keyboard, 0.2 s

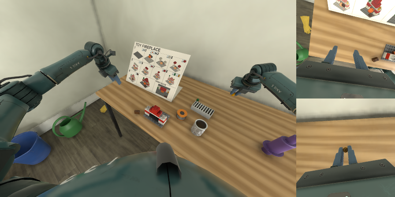R 532 419 466, 18 92 34, 89 -1 -46, 15. L -198 365 519, 19 95 24, 79 0 -61, 51. Base. Camera 500, 0 71 71, 100 0 0

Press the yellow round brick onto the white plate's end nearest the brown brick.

R> x15 B 1 1 0.0
